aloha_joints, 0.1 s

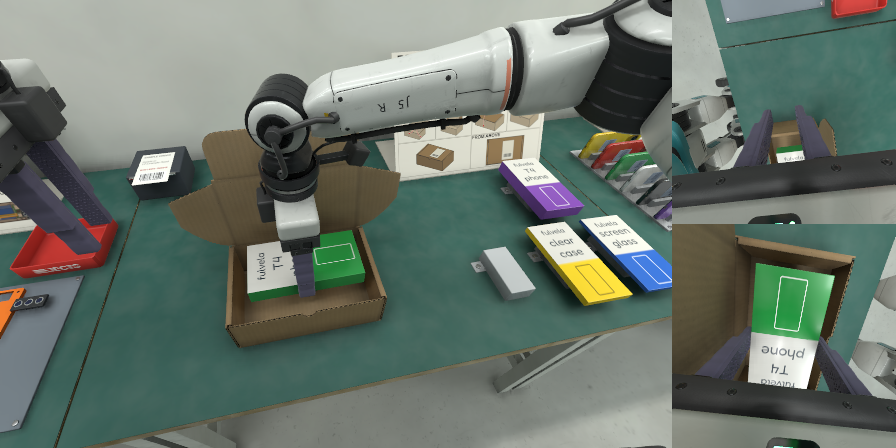R joints 102 10 -106 90 -78 76 -17, 437 6 108, 0 0 -100, -100 -7 0, 90. L joints 136 48 -124 107 -61 85 -37, 421 247 248, -1 0 -100, 100 7 -1, 35. Torso joints 349. Base. Camera 149 -10 517, 67 -9 -74, -13 -99 0
[2.370, 0.838, -2.161, 1.867, -1.068, 1.486, -0.653, 0.27, 1.786, 0.173, -1.855, 1.577, -1.354, 1.325, -0.293, 0.70, 0.349, 0.000, 0.000, 0.000]

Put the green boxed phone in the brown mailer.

[2.369, 0.838, -2.162, 1.866, -1.068, 1.486, -0.654, 0.27, 1.743, 0.162, -1.885, 1.566, -1.393, 1.292, -0.288, 0.62, 0.349, 0.000, 0.000, -0.001]
